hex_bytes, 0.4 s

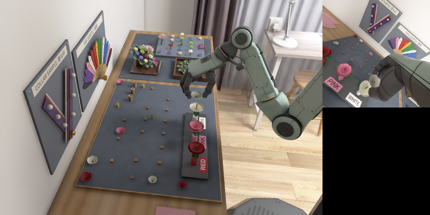R 159 639 879, -3 100 0, -100 -3 1, 41, tips 19 25 148, 31 85 150, 8 85 149, -14 51 68. Base. Camera 809, 2 63 78, 100 -4 0

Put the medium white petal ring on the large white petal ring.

82F7848DC800800800C5D800800800800800800800800800800800800800800800
